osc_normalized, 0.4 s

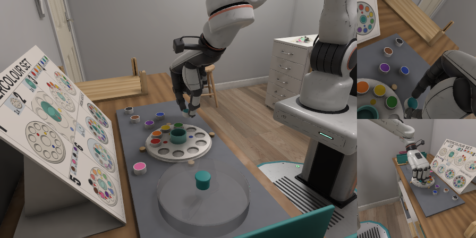R 582 -90 76, 1 0 -100, 2 -100 0, 10, tips 21 43 176, 22 87 178, 9 62 94, -14 58 84, -30 58 76. Camera 895 442 367, -42 -78 -47, -87 49 -4

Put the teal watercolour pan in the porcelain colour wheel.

[0.056, 0.171, -0.114, -0.008, -0.001, -0.181, 1.00, 0.000, 0.000, 0.000, 0.000, 0.000, 0.000, 0.001, 0.007, -0.022, 0.003, 0.011, -0.013, -0.004, 0.006, -0.013]
